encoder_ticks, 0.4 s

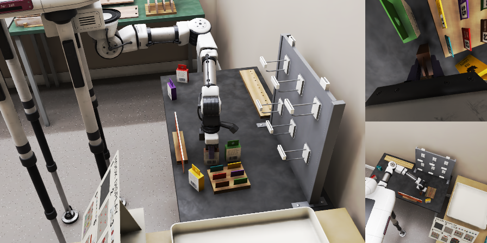R joints -3 89 110 108 -83 -72 89, 541 -349 775, 1 0 -100, -26 -97 0, 26. Torso joints 651. Base. Camera 211 -1351 1769, 17 76 -62, 97 -26 -5
2010,3066,3296,3280,1106,1232,3055,26,651,0,0,2048

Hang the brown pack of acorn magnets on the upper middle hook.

2008,3072,3288,3285,1099,1226,3055,22,651,0,0,2048
